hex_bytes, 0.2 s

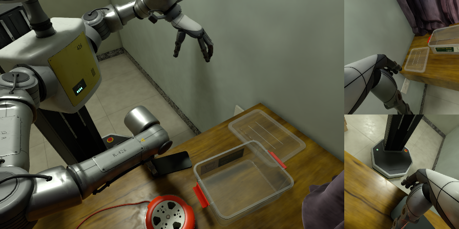R -142 655 402, 20 91 -35, -46 41 79, 104, tips 9 -10 133, 25 112 135, 7 113 135, -11 113 131. L 39 404 698, 0 100 0, -97 0 26, 104, tips 9 10 133, 25 -112 135, 6 -113 135, -11 -113 131. Camera 684, -6 71 70, 100 8 0

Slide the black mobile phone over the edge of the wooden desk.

8058328FE800800800000800800800800800800800800800800800800800800800800800800000800800800800800800800800800800800800
